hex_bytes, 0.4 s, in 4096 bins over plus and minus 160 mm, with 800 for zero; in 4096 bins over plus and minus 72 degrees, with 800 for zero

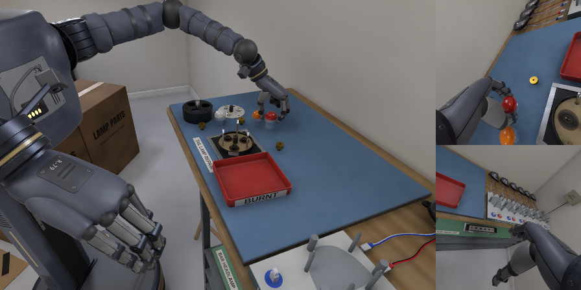R -132 289 195, 0 100 0, 98 0 -18, 96, tips 15 -12 123, 21 106 124, 4 106 125, -13 107 122, -28 104 102. L 178 415 724, -1 100 0, -95 0 30, 32, tips 15 -22 124, 24 -70 125, 6 -69 125, -10 -42 56, -22 -42 51. Base. Camera 497, 1 59 81, 100 -1 0

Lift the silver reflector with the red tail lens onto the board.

8008008008008008000008008008008008008008008008008008008008008008007EB7EF916800800800D1B800800800800800800800800800800800800800800800800800800
